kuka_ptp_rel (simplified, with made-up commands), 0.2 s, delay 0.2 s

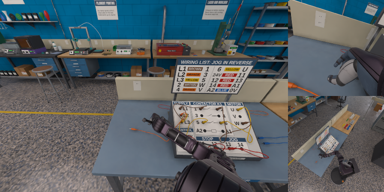R joints -11 46 6 108 5 -61 91, 454 -439 100, 48 6 -88, 41 -89 16, 15, tips 13 20 104, 12 59 106, 5 36 62, -9 33 56, -18 33 50. Torso joints 781. Base. Head -43 35. Camera 114 -64 670, 60 -56 -58, -69 -73 0

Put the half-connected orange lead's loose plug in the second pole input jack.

PTP_REL {A1 3.67, A2 -3.10, A3 -3.20, A4 -4.02, A5 2.98, A6 6.20, A7 -1.28}
GRIP(14.9)
